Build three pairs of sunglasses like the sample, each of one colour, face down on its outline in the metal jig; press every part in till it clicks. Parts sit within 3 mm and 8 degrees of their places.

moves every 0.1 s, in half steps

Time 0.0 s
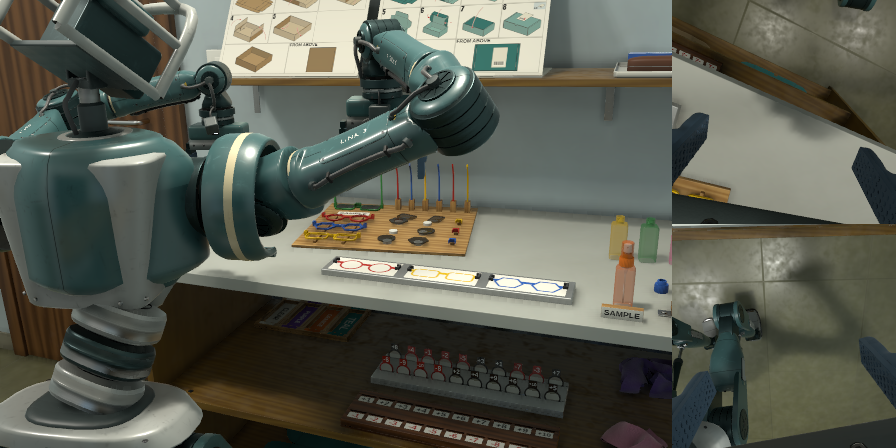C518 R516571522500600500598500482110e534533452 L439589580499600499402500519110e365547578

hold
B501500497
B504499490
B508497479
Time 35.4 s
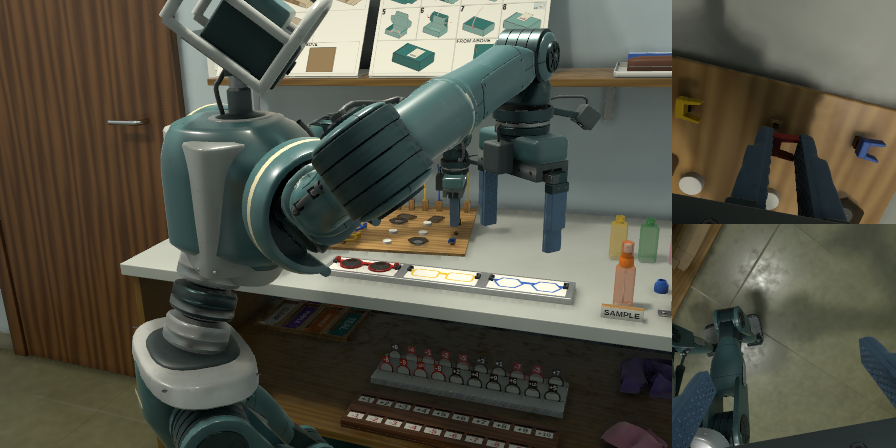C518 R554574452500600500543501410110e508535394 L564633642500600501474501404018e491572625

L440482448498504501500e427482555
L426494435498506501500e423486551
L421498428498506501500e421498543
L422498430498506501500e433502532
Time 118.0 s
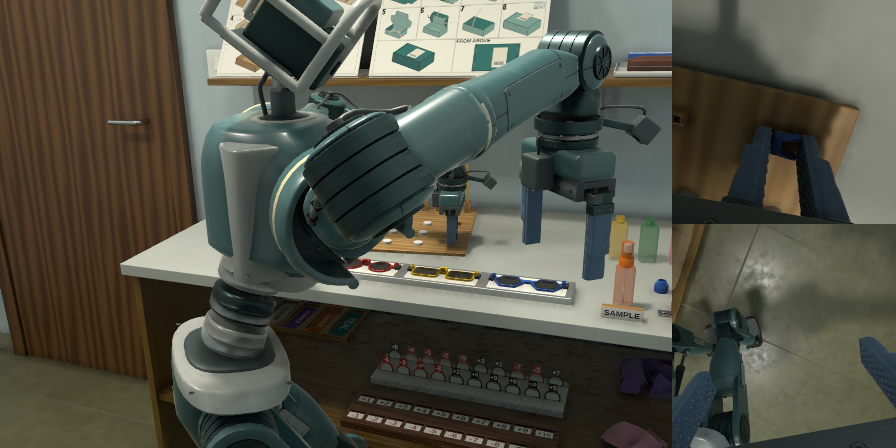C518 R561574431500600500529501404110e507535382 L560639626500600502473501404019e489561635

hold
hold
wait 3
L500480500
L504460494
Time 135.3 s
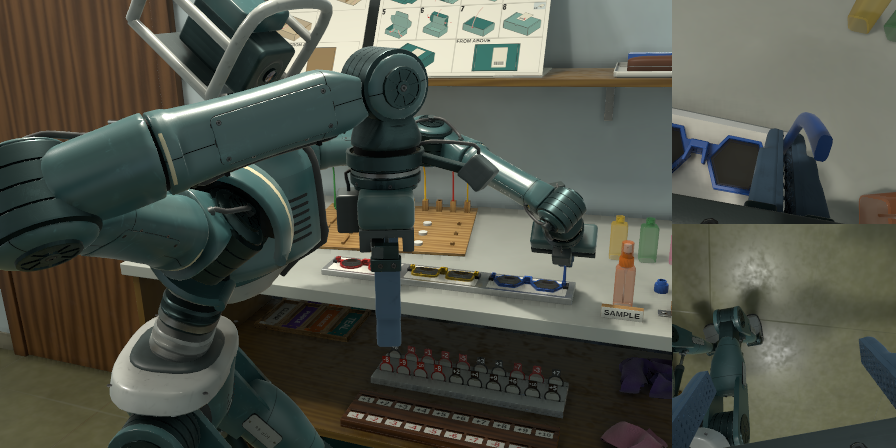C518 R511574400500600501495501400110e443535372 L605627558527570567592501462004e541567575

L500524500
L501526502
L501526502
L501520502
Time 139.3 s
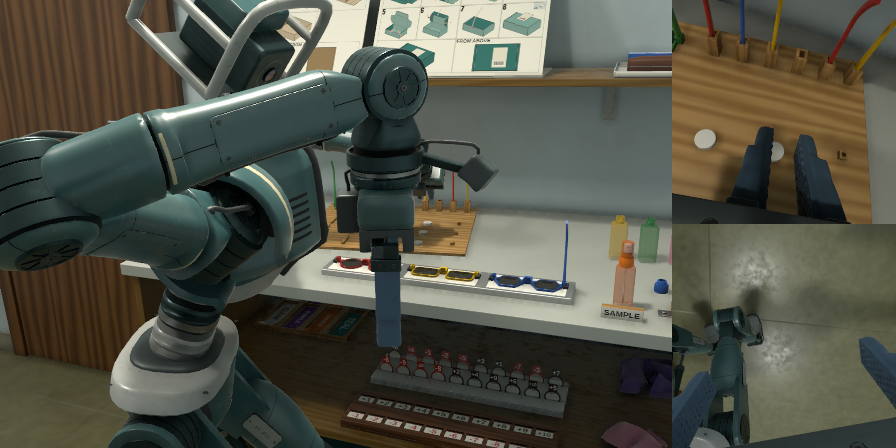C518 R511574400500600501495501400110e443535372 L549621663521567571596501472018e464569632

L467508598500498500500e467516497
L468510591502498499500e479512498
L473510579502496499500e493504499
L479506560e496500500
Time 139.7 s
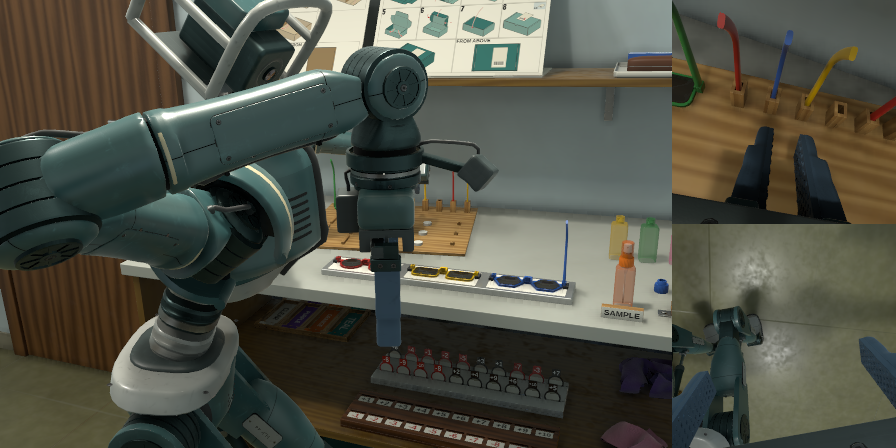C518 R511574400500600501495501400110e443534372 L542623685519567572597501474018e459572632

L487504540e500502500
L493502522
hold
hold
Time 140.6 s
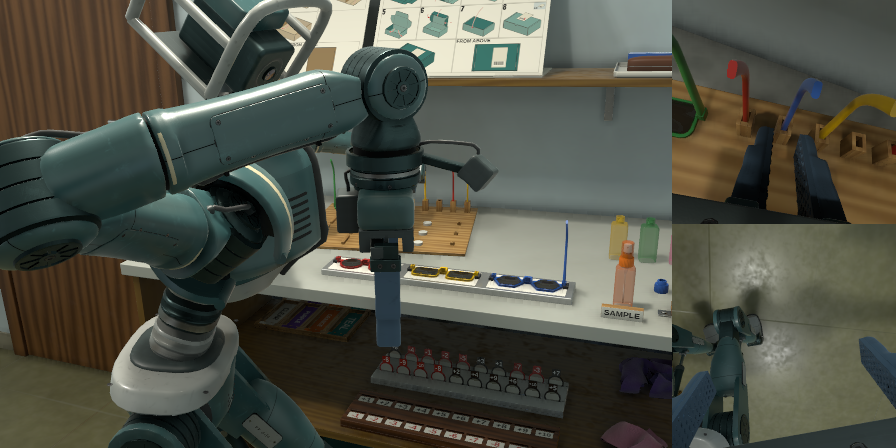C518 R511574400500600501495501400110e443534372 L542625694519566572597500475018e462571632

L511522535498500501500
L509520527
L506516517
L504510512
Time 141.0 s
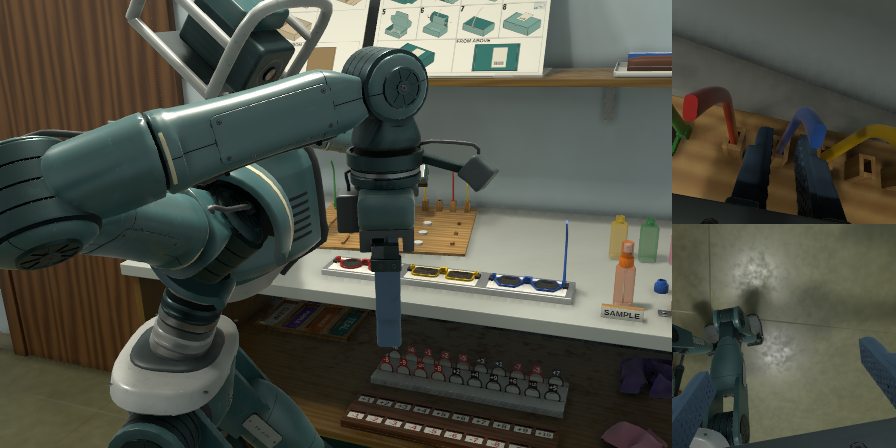C518 R511574400500600501495501400110e443534372 L544629700518567572597501475018e468569632

L501506506
hold
hold
L500498500500500500482
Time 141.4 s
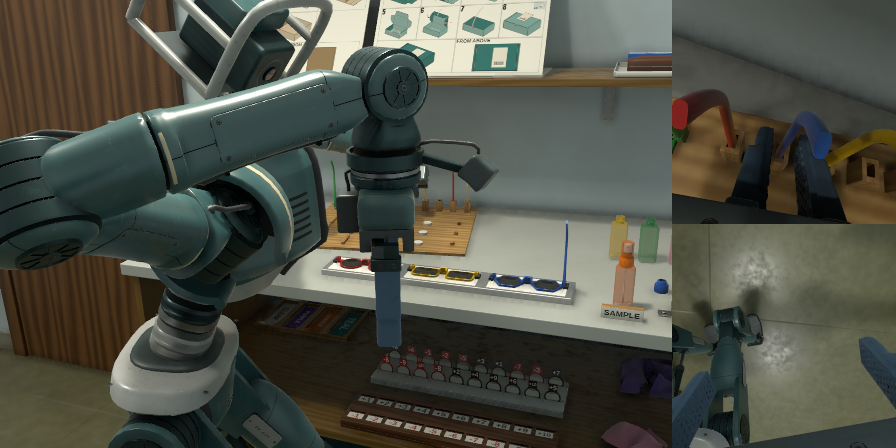C518 R511574400500600501495501400110e443534372 L544630701518567572597501475018e469568632

hold
hold
hold
hold
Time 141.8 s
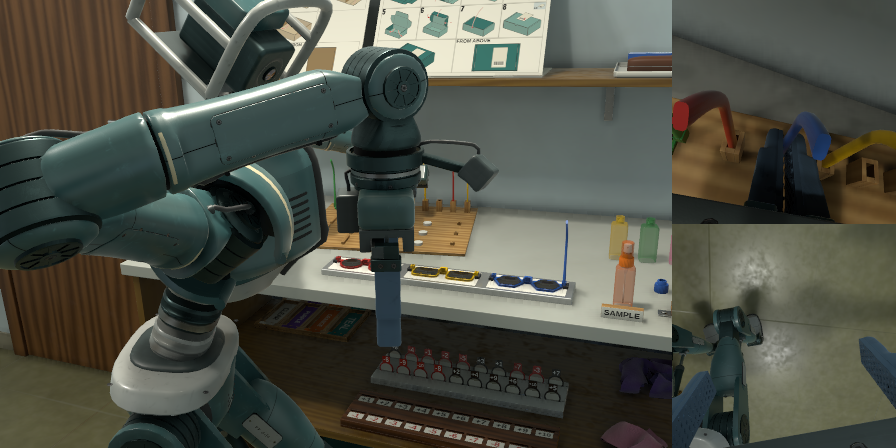C518 R511574400500600501495501400110e443534372 L544630701518567572597501475004e469568632

hold
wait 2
L500480500
L500458500
L500444500
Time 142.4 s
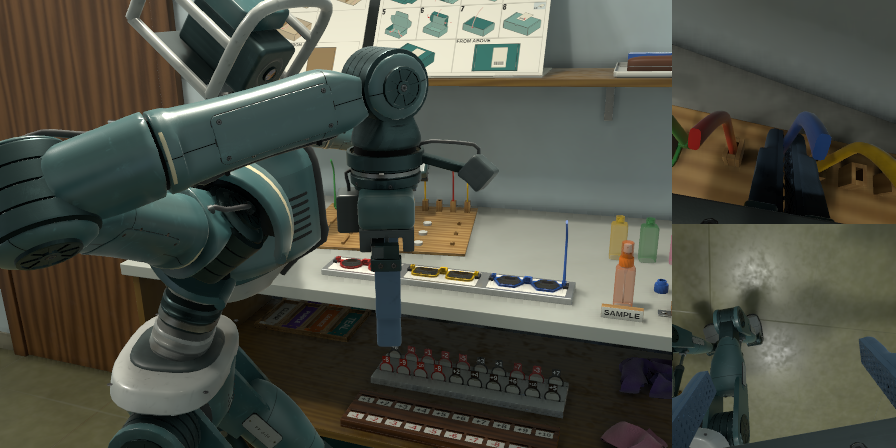C518 R511574400500600501495501400110e443534372 L544624701518567572597501475004e468569632

L497444495
L492454471
L486470442
L488486416
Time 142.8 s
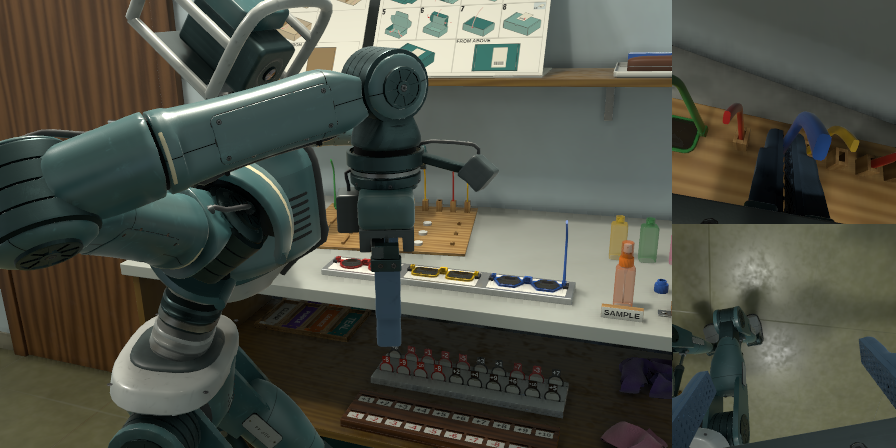C518 R511574400500600500495500400110e443534372 L542616695518567572597501475004e461571632

L495496399500502500500
L504502390
L513502390498504501500
L518502390
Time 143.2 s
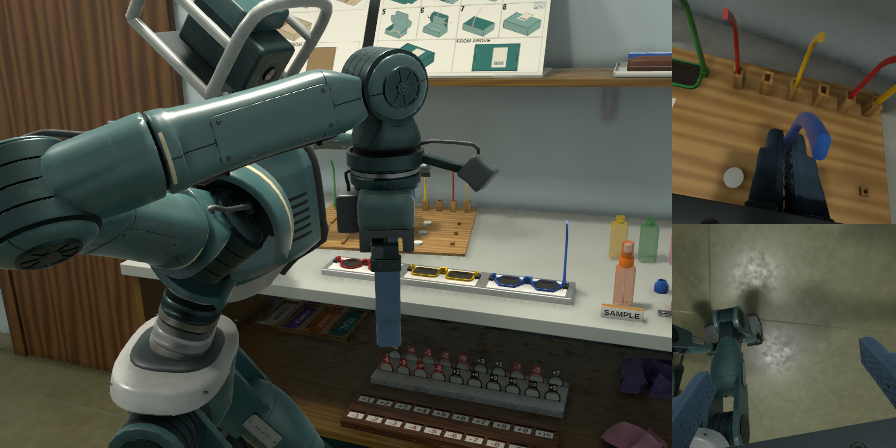C518 R511574400500600500495500400110e443534372 L543615669520567571596501472004e457571632

L520502389498504501500
L520502389498504501500
L518502390496504502500
L518504390496504502500
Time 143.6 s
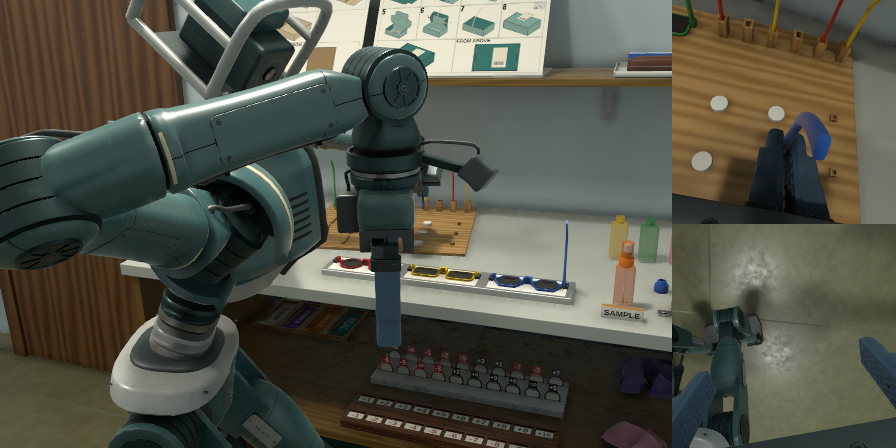C518 R511574400500600500495500400110e443534372 L547615646522568570595501470004e463569632

L518502390498504501500
L520502389498504501500
L520502389498504501500
Re498500501 L519502392498504501500e588476487
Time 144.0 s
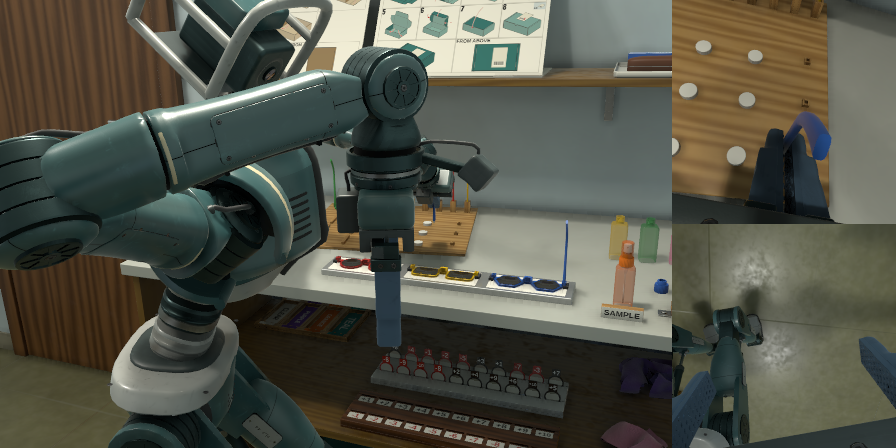C518 R511574400500600500495500400110e443534372 L550615622524568569594501467004e477566632

L518502390498504501500
L517502393498504501500
L517510393
L519514392498504501500
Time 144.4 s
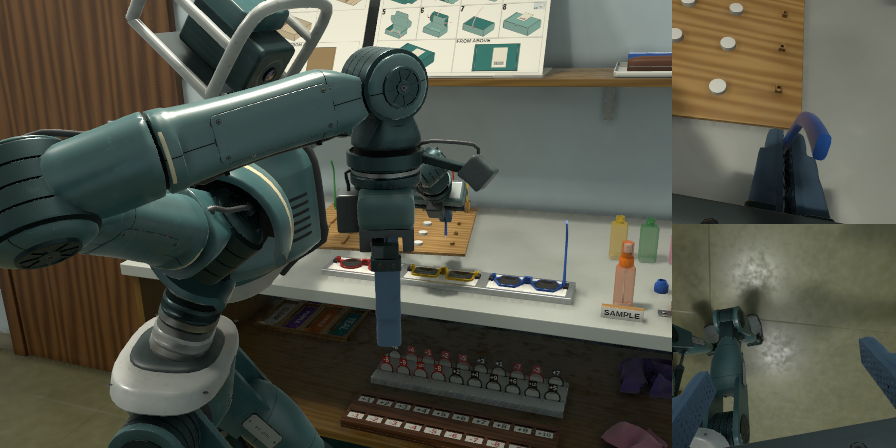C518 R511574400500600500495500400110e443534372 L554616599525569568593501464004e499560625

L521516392498504501500e602490441
L534516399498504501500e598494432
L547516408e592486421
L563514425498502501500e577480422
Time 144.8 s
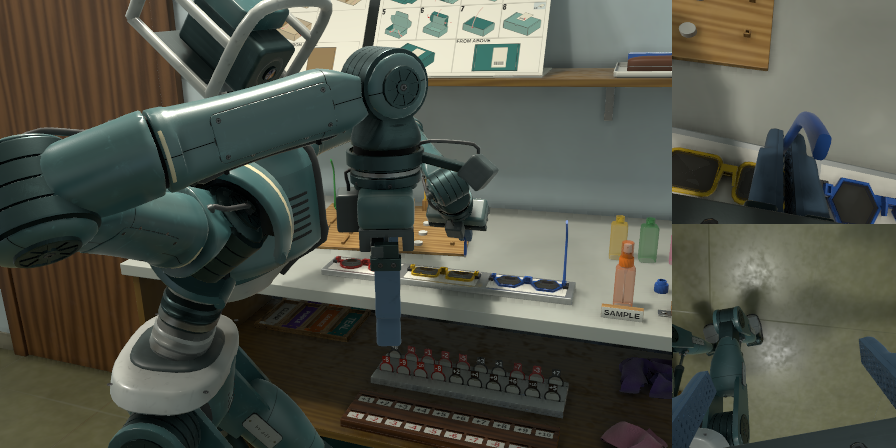C518 R511574400500600500495500400110e443534372 L562620578526569567593502462004e520558610

L569510447e554488439
L558506468e532498461
L542504481e520502474
L522500491
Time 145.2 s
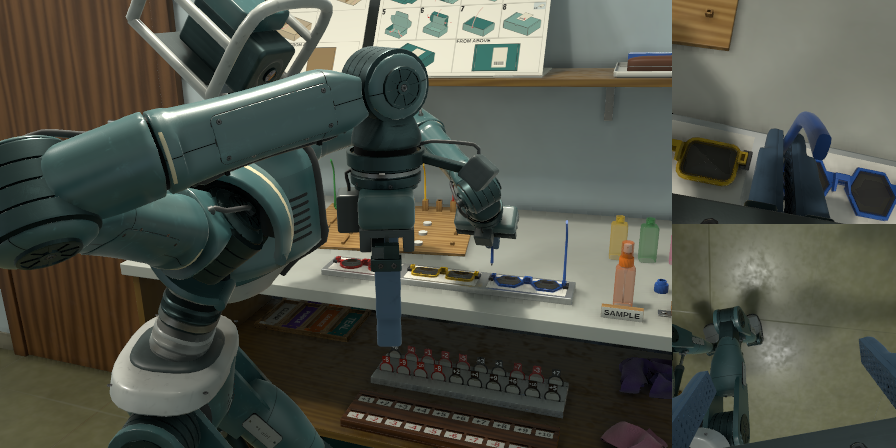C518 R511574400500600500495500400110e443534372 L573621571526570567593502462004e529557600

hold
hold
hold
L501514502
L501526502
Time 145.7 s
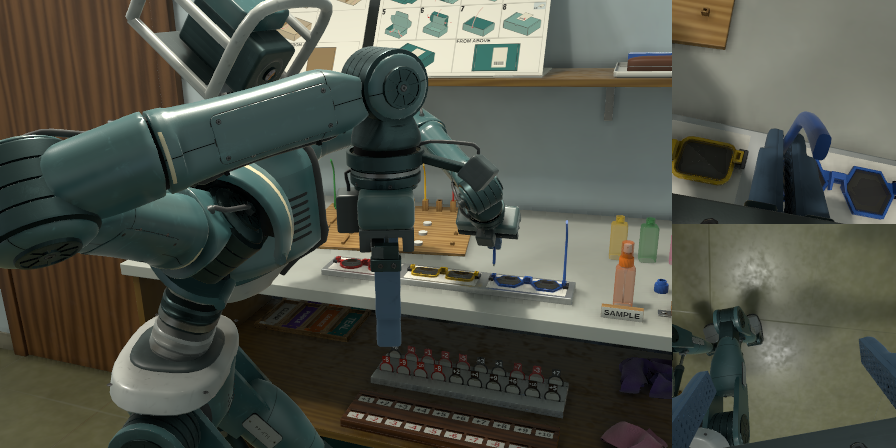C518 R511574400500600501495501400110e443534372 L573622571526570567592501462004e529558599

L500524500
L500512500
L500508500
L500512500
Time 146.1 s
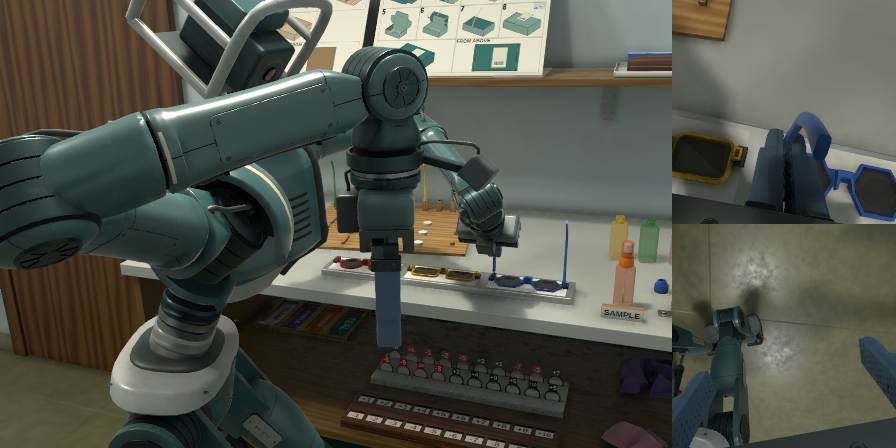C518 R511574400500600501495501400110e443534372 L573626571526570567592501462004e530560599

L500520500
L500526500
L500522500
hold
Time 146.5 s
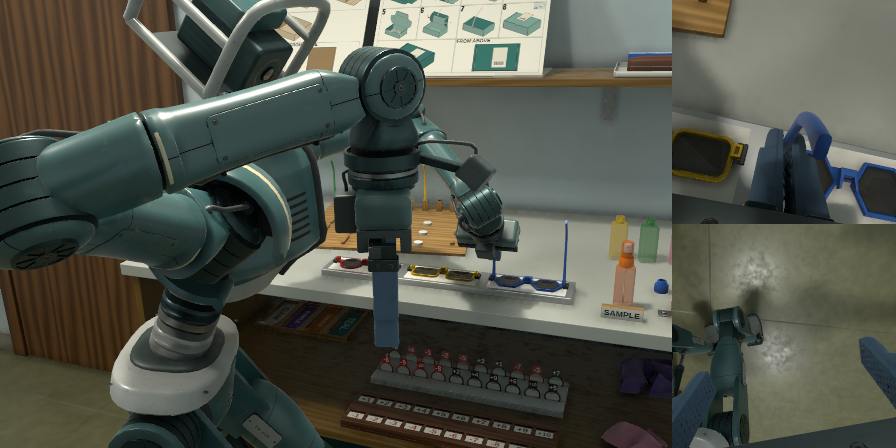C518 R510574400500600501495501400110e443534372 L573627571527569567593501462004e531561598

L501512502
L501504502
L501502502
hold
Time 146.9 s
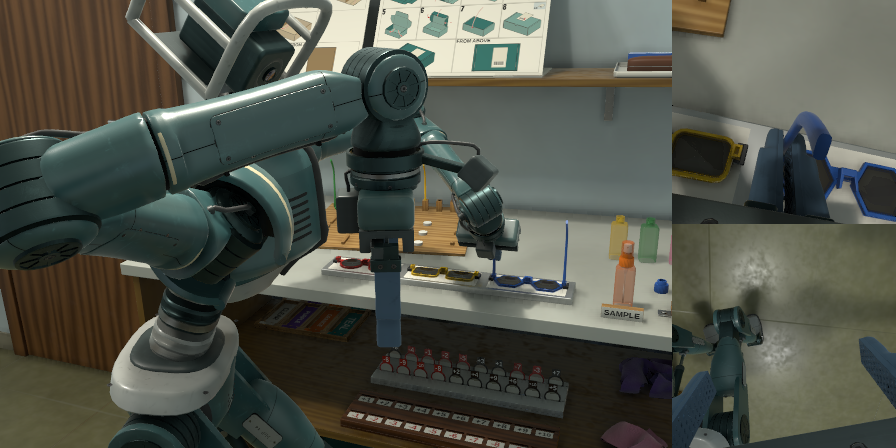C518 R511574400500600501495501400110e443534372 L573627571526570567592501462004e530561598

hold
L500502500500500500510
hold
hold
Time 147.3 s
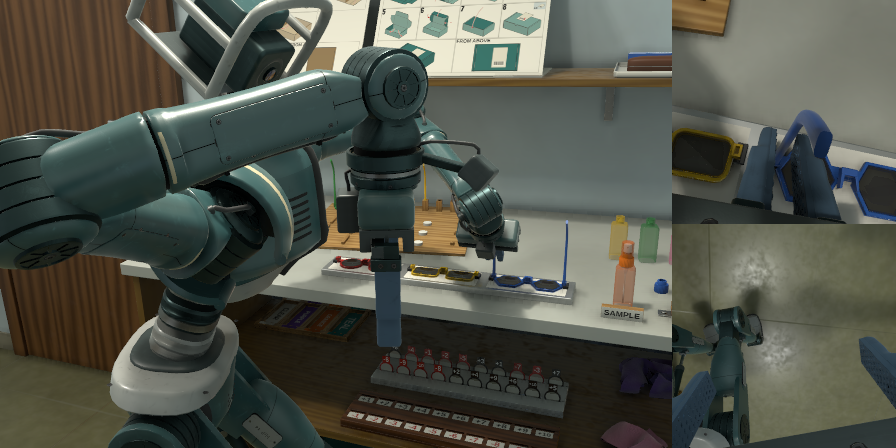C518 R511574400500600501495501400110e443534372 L573628571526570567592501462014e530561598

hold
L496492493
L492476480
L477468476
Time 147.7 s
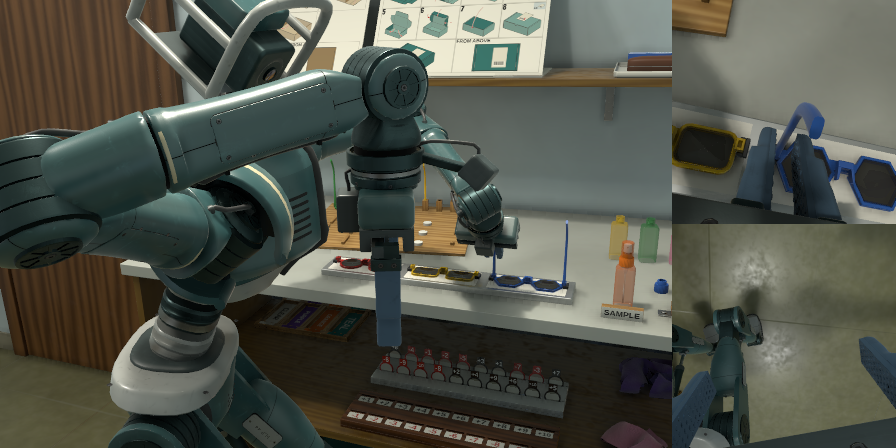C518 R511574400500600501495501400110e443534372 L572624568527570567592501462014e531560597

L453472488e496468500
L432482512e480462522
L416492538500498500500e463480546
L428500566e444496567
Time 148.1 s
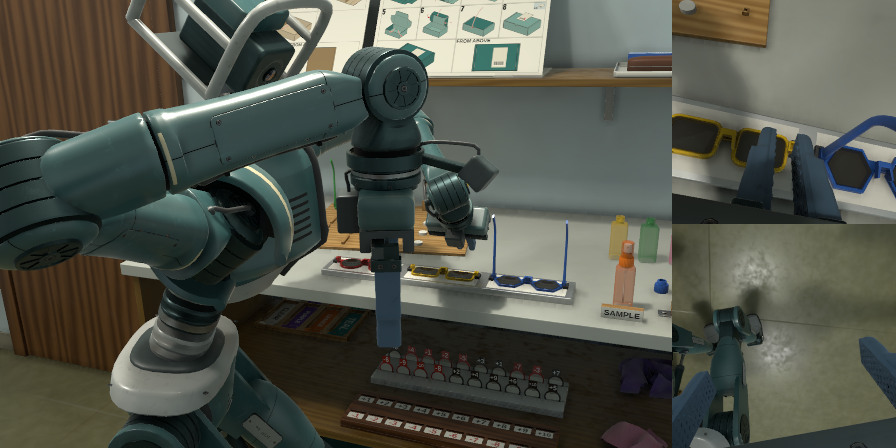C518 R511574400500600501495501400110e443534372 L557621573527570567593501462014e527554602

L463500591501496502500
L496498606503496501500
L514498610502496499500
L523498610502496499504
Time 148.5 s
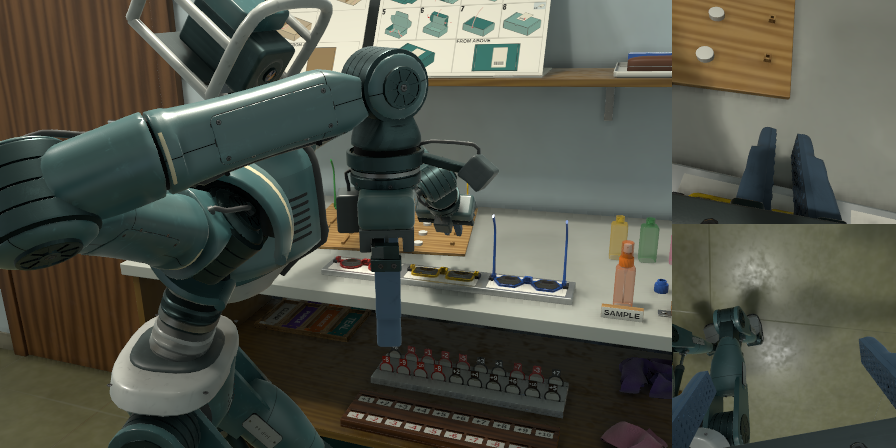C518 R511574400500600501495501400110e443535372 L556621595525569568594501465015e510555618

L524496609502496499500
L527496610502496499500
L527498610502496499500
L526498608
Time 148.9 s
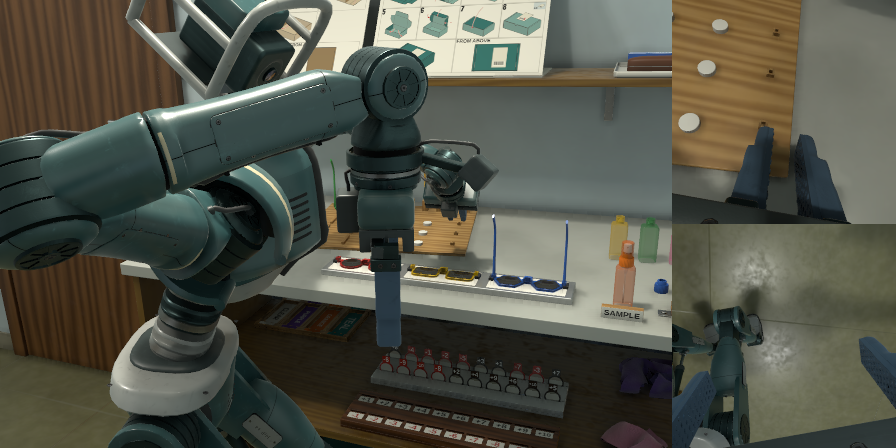C518 R511574400500600501495501400110e443535372 L562621619523569569595501468018e496559626

L526496608502496499500
L526496608
L526498608502496499500
L525500606504496498500
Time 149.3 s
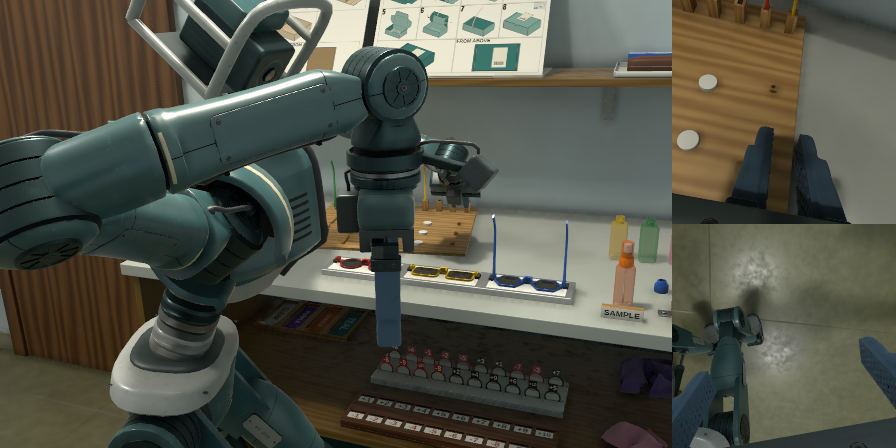C518 R511574400500600501495501400110e443535372 L568620642521568571596502471018e489562629

L526502608
L526506608502498499500
L525508606502496499500
L527510601502496499500
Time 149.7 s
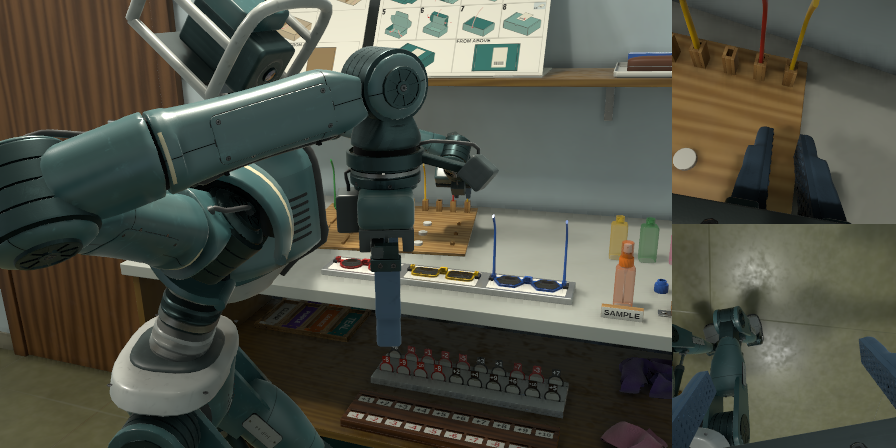C518 R511574400500600501495501400110e443534372 L573622666519567572596502473018e490563629

L527510592
L522510579501498497500e536496486
L517508554501498497500
L513502529
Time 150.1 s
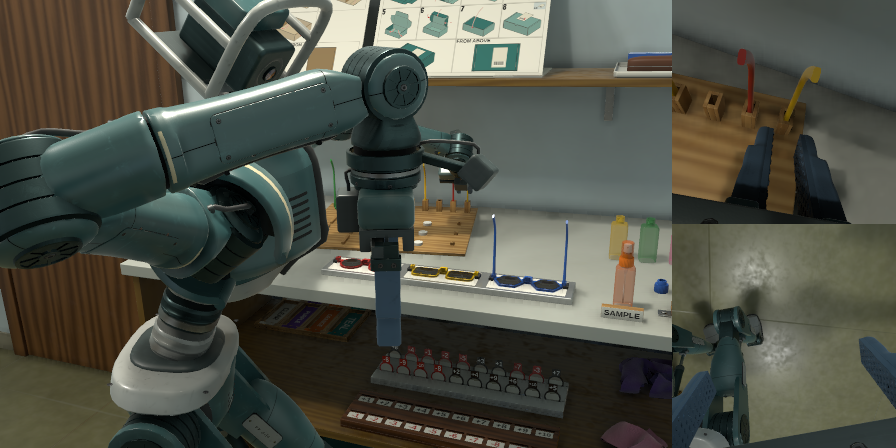C518 R511574400500600501495501400110e443534372 L577623681518566573597501475018e497562626

L507502510
hold
hold
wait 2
L506510515
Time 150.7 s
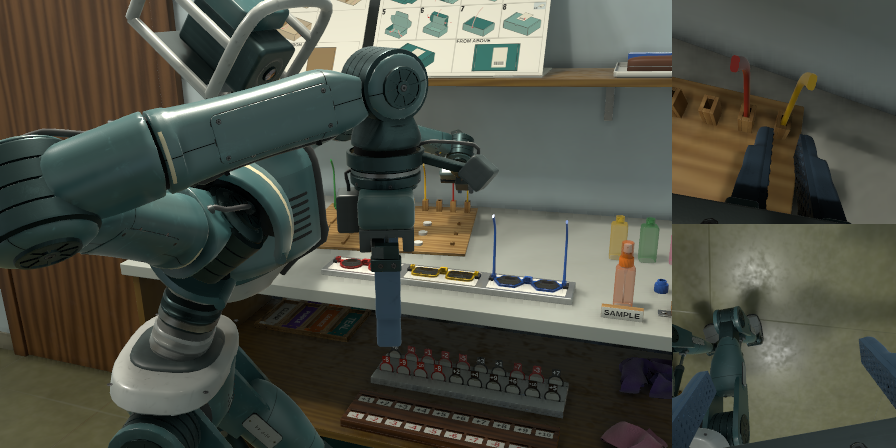C518 R511574400500600501495501400110e443534372 L578623681519566573597501474018e498563626

L510520533
L513524538497498499500
L510522533
L508520525
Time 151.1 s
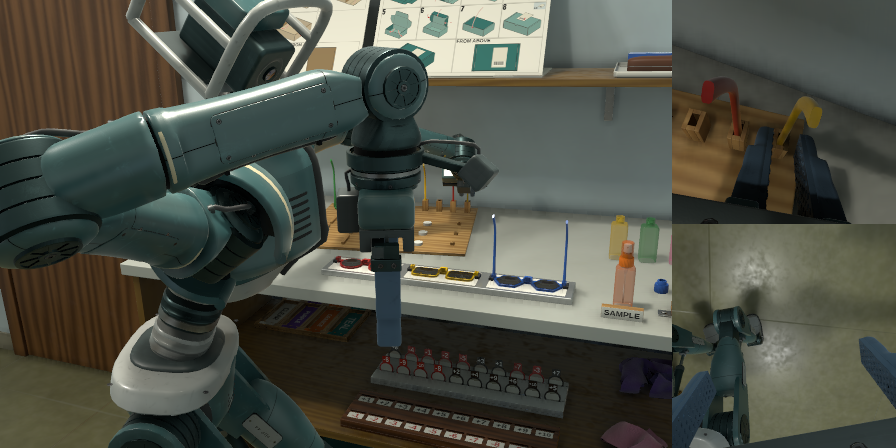C518 R511574400500600501495501400110e443534372 L580628688518567572597500475018e504565623

L506516517
L504510512
L501504506
L499502503
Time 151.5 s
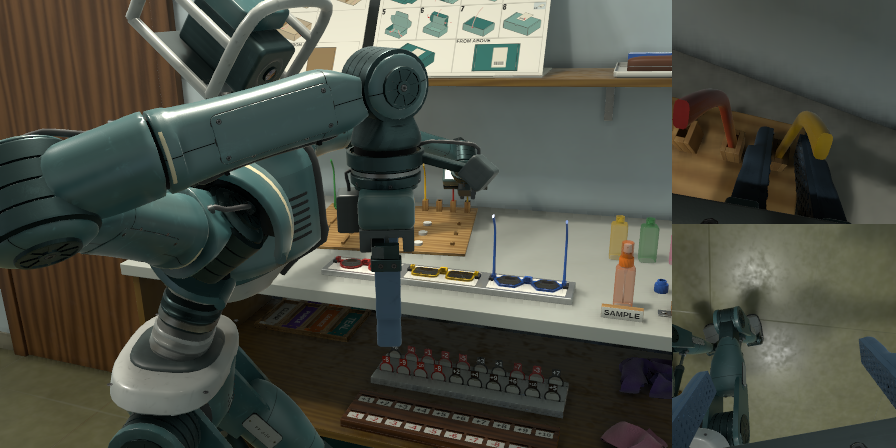C518 R511574400500600501495501400110e443534372 L581630691518567572597500475018e507568621

L500502500
L500500500500500500482
L500500500
hold
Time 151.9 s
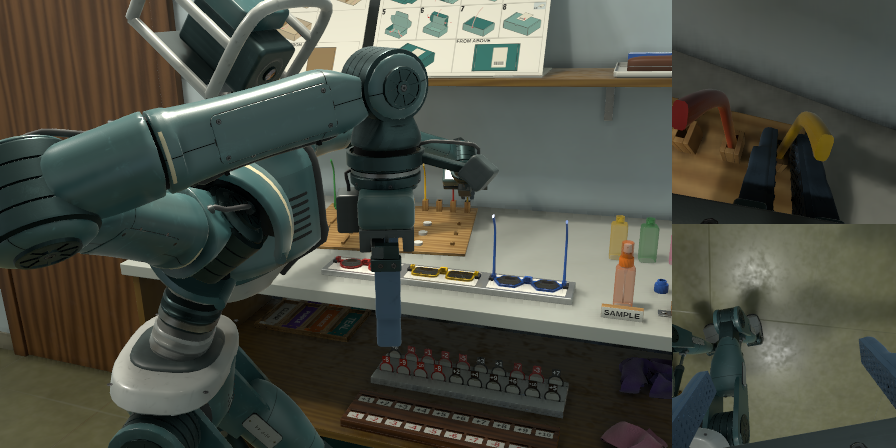C518 R511574400500600501495501400110e443534372 L581631691518567572597500475007e507568621

hold
hold
hold
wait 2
L500482500
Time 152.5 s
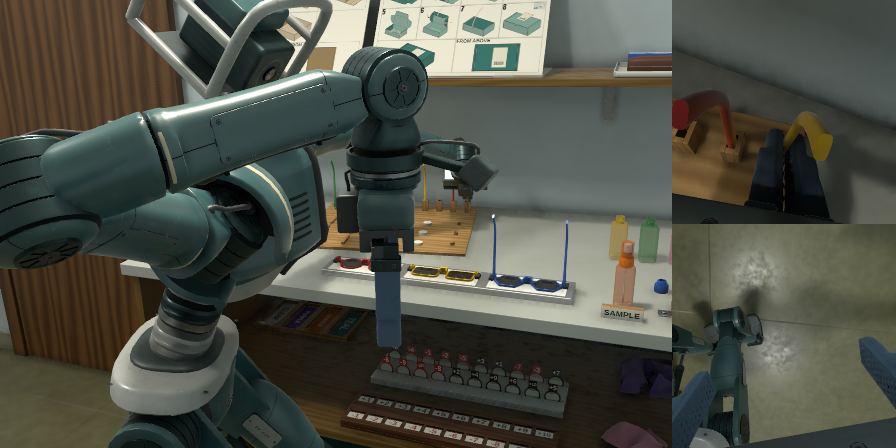C518 R511574400500600501495501400110e443534372 L581630691518567572597500475004e507568621

L500460500
L500446500
L498444496
L495454478
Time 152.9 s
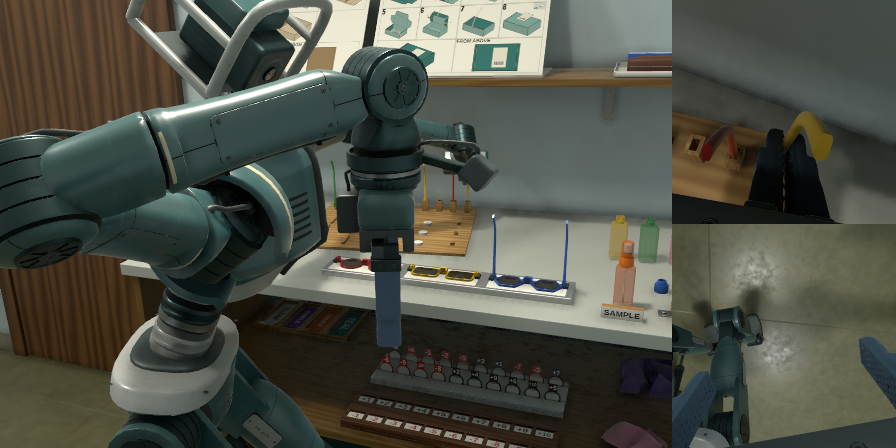C518 R511574400500600501495501400110e443534372 L580619690518567572597500475004e504564623

L489466456
L481480431
L474492410
L468496402
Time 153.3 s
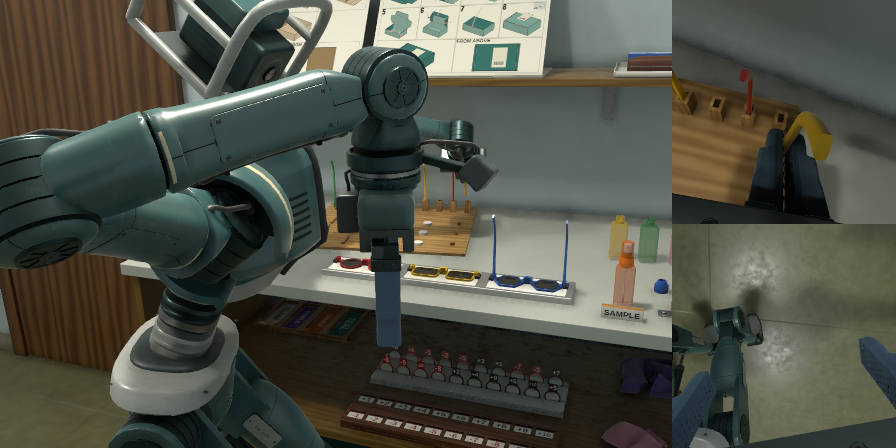C518 R511574400500600501495501400110e443534372 L576615674519567572597500475004e494561627

L464494404
L462492405
L462496405
L465502414501500502500
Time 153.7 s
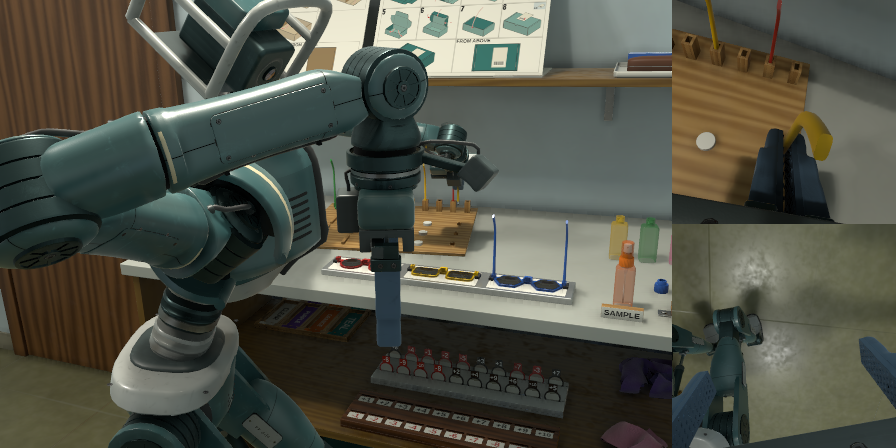C518 R511574400500600501495501400110e443534372 L568614654519566572597500475004e486562630

Re498500501 L469508426e492496502
L478512444
L484510461
L493508481
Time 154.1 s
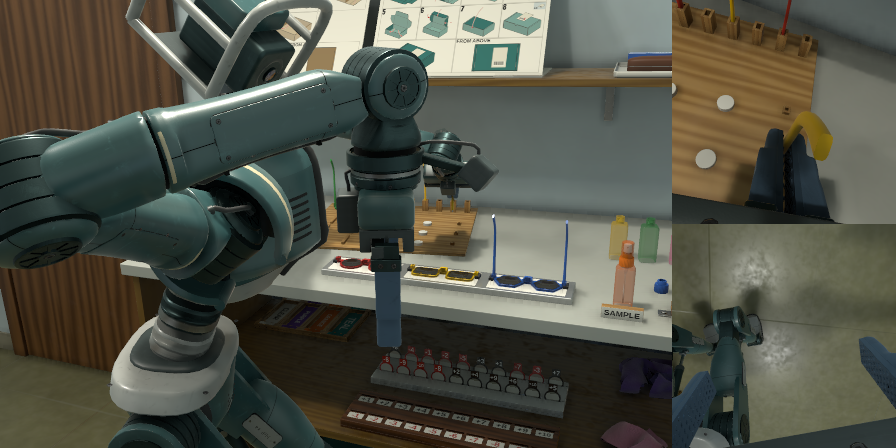C518 R511574400500600501495501400110e443534372 L563615643518566573597501475004e485562630

hold
L500502500
hold
L500500500
R500492500e502494499 L500492500e500492500
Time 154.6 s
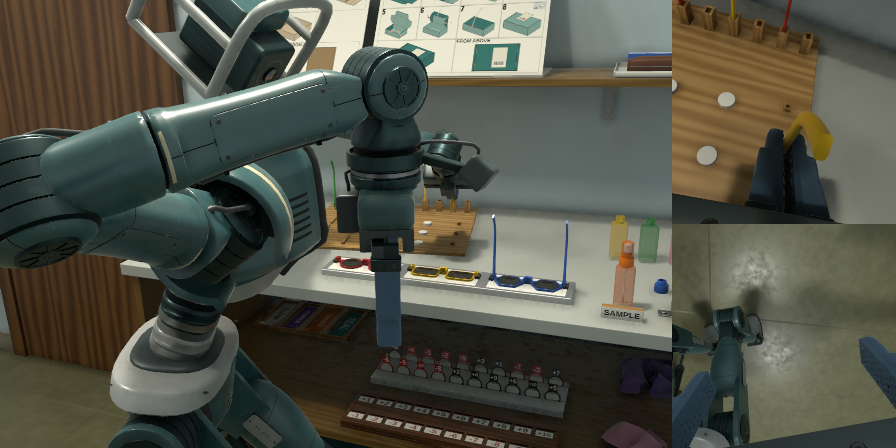C518 R511574400500600501495501400110e443534372 L563616643518566573597501475004e485562630

R500478500e502480499 L500478500e500478500
R500464500e502466499 L500464500e500464500
R500452500e500458500 L500452500e498460501
R500450500e501456502 L500450500e498458501
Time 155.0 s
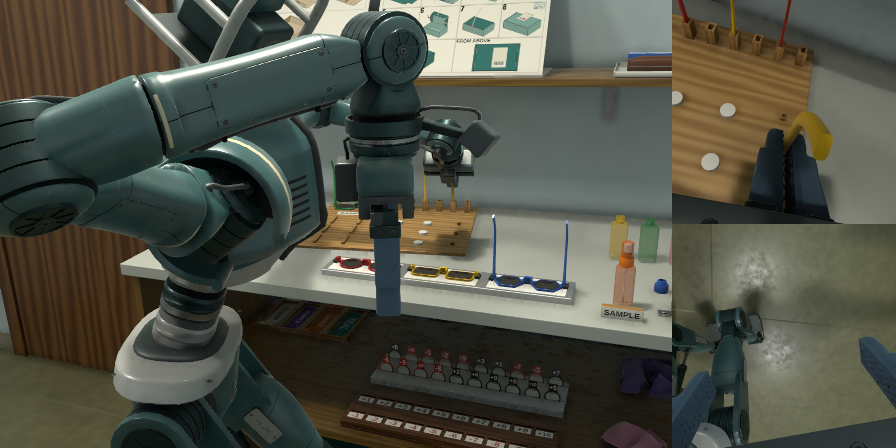C518 R511565400500600501495501400110e443528372 L563607643518566572597501475004e485556630

R500458500e500460500 L500458500e500460500
R500460500e500460500 L500460500e500462500
R500460500e500460500 L500460500e500460500
R500460500e500460500 L500460500e500460500
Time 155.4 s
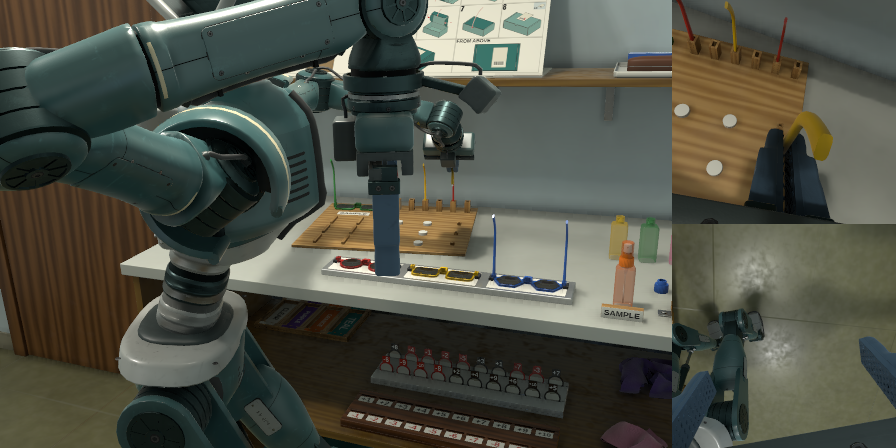C518 R511556400500600501495501400110e443519372 L563598643518566573597501475004e484547630

R500462500e500462500 L500462500e500460500
R500462500e500462500 L500462500e500462500
R500464500e500462500 L500464500e500462500
R500468500e499462498 L500468500e500462500
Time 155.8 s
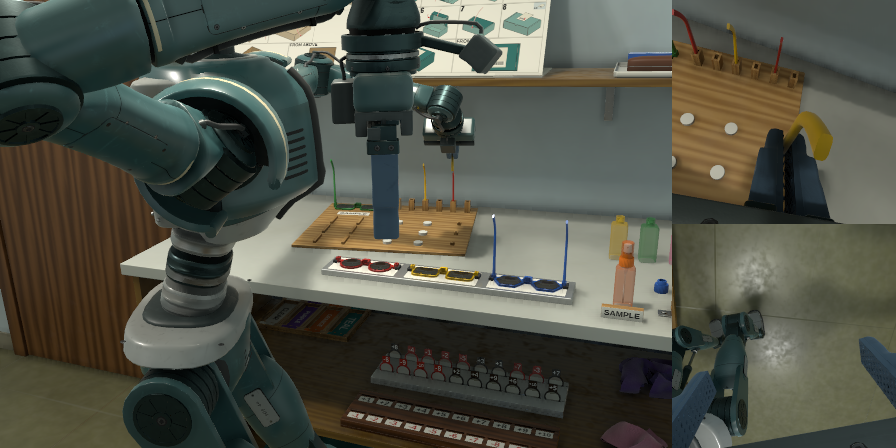C518 R511548400500600500495500400110e443511372 L563590643518566573597501475004e484539630

R500476500e499468498 L500476500e502464499
L500490500
hold
hold
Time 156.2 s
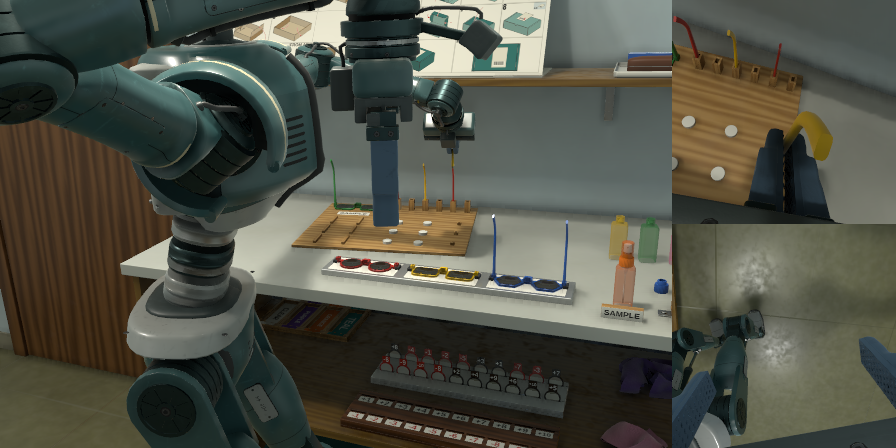C518 R511546400500600501495501400110e443507372 L563588643518566573597501475004e485534630

hold
hold
B499500500
B490503501
B475506501
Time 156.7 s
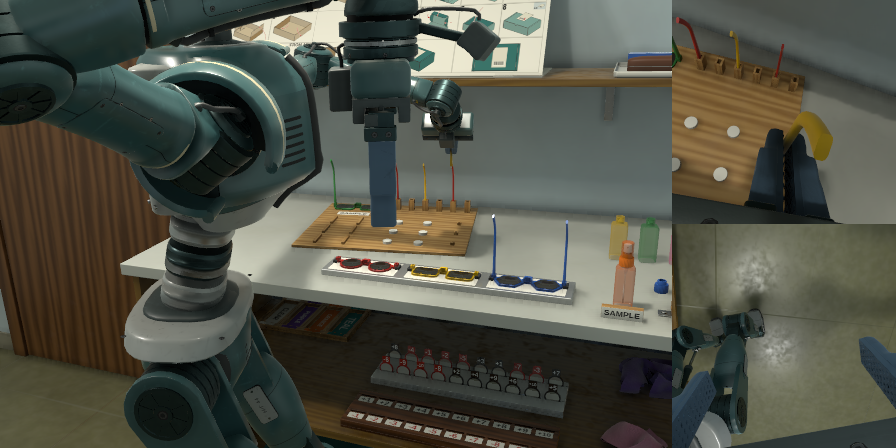C518 R509546401500600501495501400110e442507372 L561588644518566573597501475004e483534631

B461509501
B456510501
B462509501
B477506501
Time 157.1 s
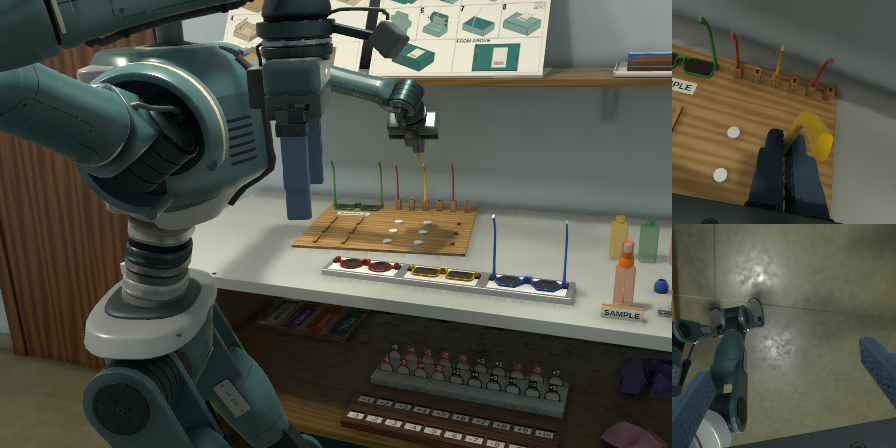C518 R492546405500600500495500400110e425507377 L544588649518566573597500475004e466534635

hold
hold
hold
hold
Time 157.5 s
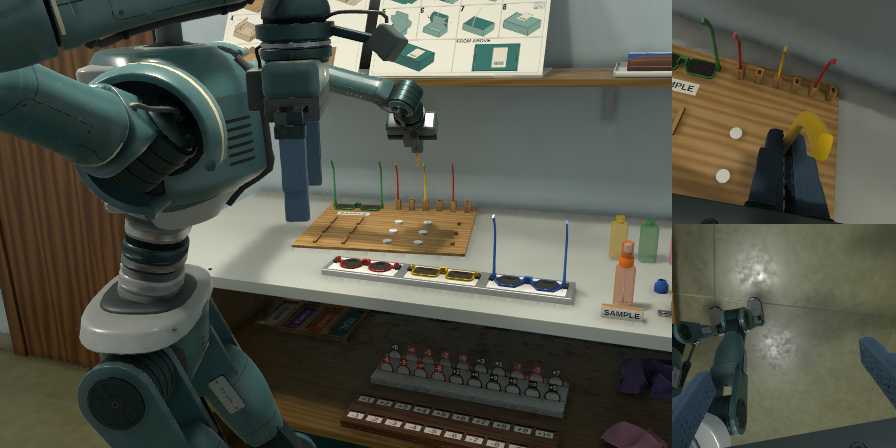C518 R492546406500600501495501400110e424507377 L543588649518566573597501475004e465534636

hold
hold
hold
L502508477
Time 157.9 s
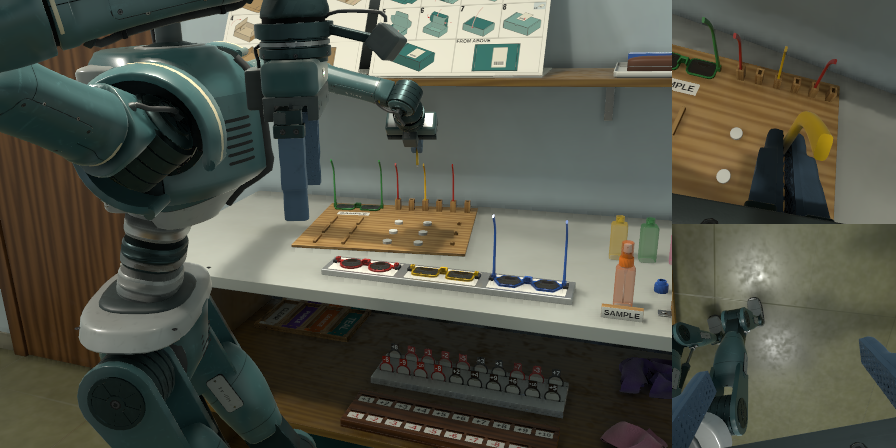C518 R492546406500600501495501400110e424507377 L543588649518566573597501476004e465534636

L503518453500502500500
L506530425498506501500
L509538408498506501500
L508540397498506501500
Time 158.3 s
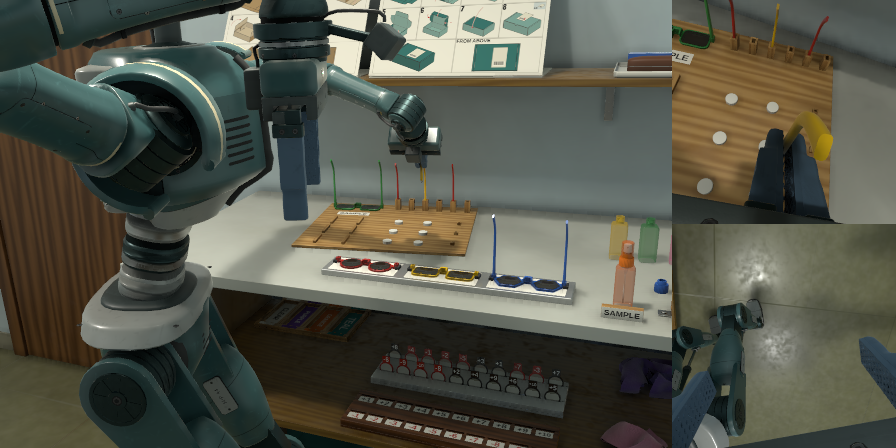C518 R491546406500600500495500400110e424507377 L544595632520567572596501472004e472533633

L508540397496506502500e569492472
L508540397496506502500e572494465
L508542397498506501500e578500455
L508544397498506501500e576508452
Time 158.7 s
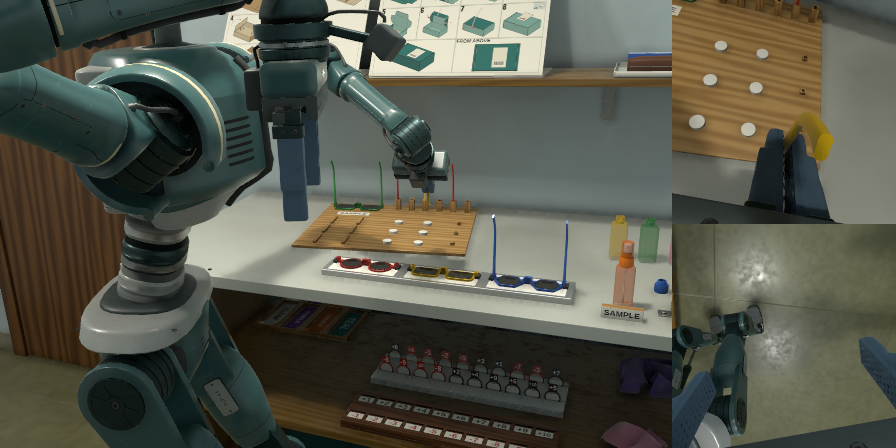C518 R491546406500600500495500400110e424507377 L545602613523568570595501468004e488533626

L509544399498506501500e576514446
L509548403497506499500e568522445
L510552405496506502500e566530437
L522554408496506502500e563534430
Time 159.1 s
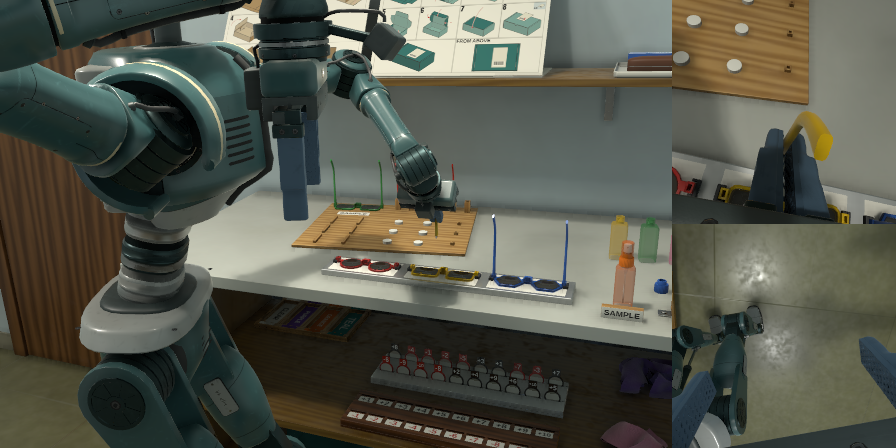C518 R491546406500600500495500400110e424507377 L547613591525569568593501464004e504537613

L539550415498506501500e558532425
L557536432
L568520452
L559508470
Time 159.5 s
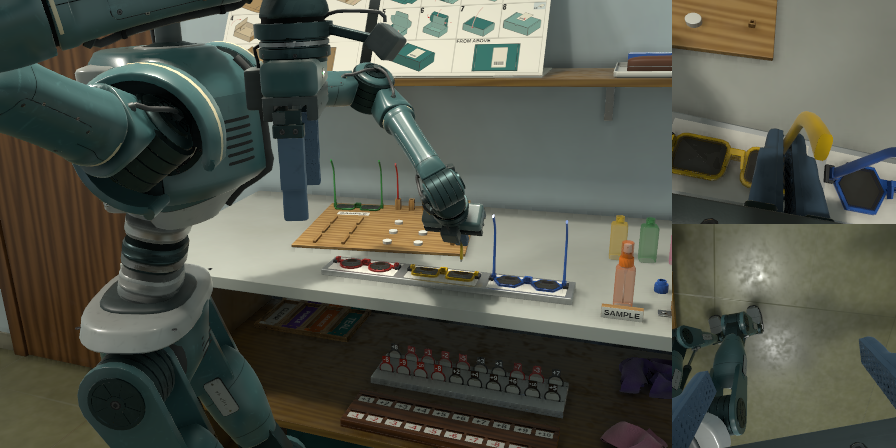C518 R491546406500600500495500400110e424507377 L559621576526569567592502462004e514543597

L545504482
L523502493
hold
hold
